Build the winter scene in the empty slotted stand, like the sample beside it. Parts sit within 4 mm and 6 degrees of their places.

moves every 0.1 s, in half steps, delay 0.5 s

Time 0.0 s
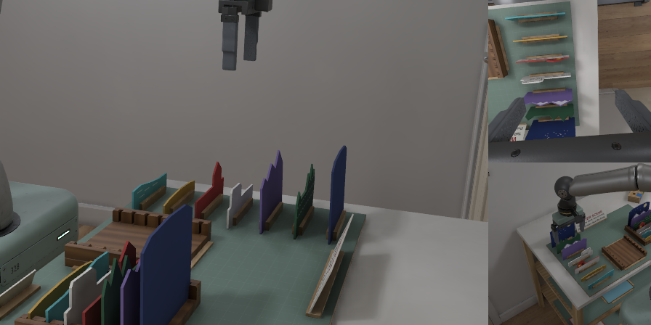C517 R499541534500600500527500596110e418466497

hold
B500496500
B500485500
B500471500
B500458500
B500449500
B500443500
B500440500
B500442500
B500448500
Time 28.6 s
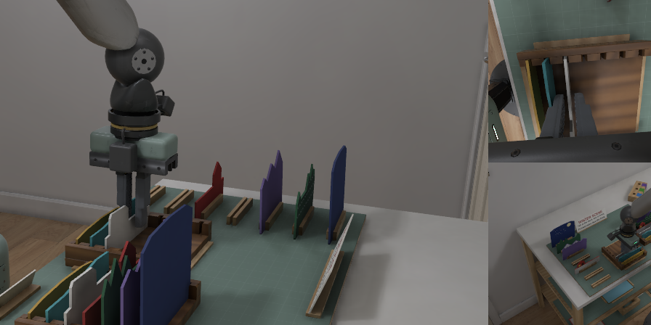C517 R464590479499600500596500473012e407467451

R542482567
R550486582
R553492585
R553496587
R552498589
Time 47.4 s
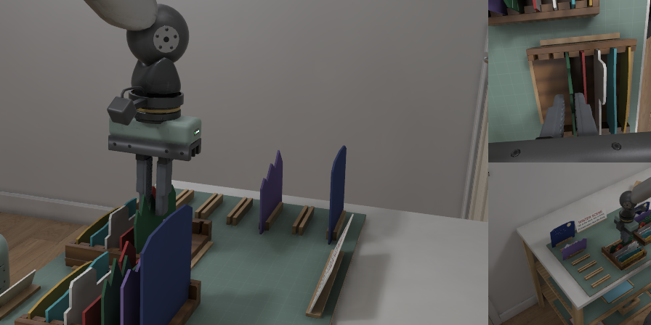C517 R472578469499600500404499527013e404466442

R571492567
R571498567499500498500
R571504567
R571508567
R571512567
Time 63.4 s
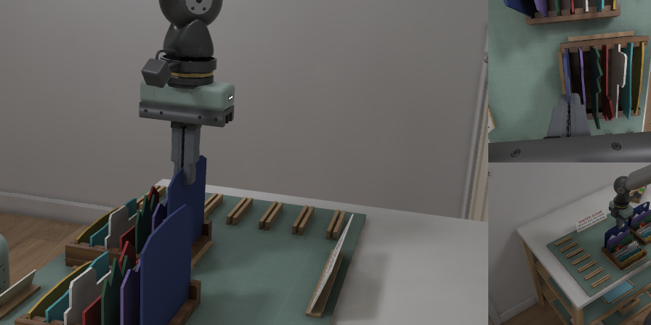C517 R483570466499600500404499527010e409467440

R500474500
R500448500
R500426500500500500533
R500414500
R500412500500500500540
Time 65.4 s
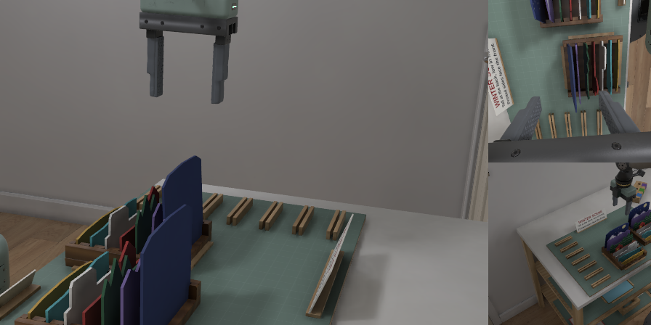C517 R483543466499600500404499527071e397465444

hold
hold
hold
hold
hold
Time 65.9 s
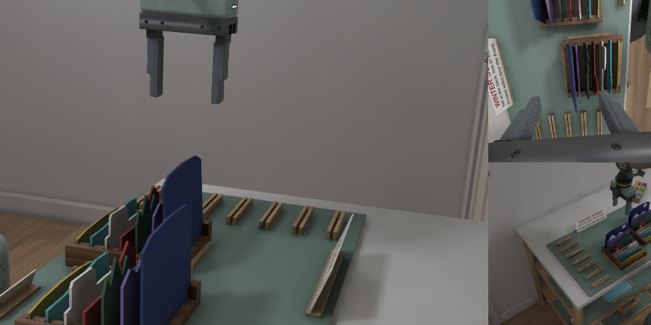C517 R483543466499600500404499527071e397465444

done
